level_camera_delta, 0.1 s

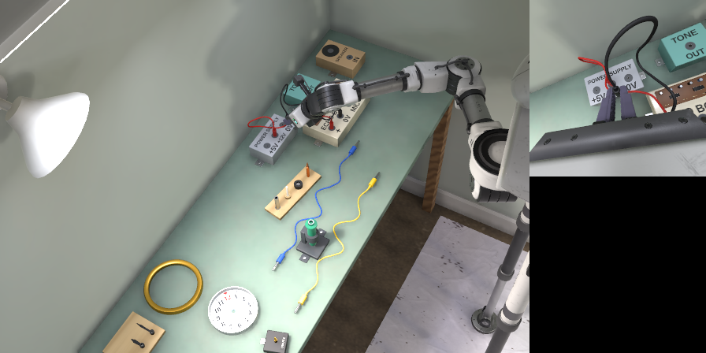R -78 1542 1323, -52 77 37, 64 7 77, 10. Base. Camera 1669, -8 81 59, 100 10 0

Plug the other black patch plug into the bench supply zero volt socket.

R483513528511490502490
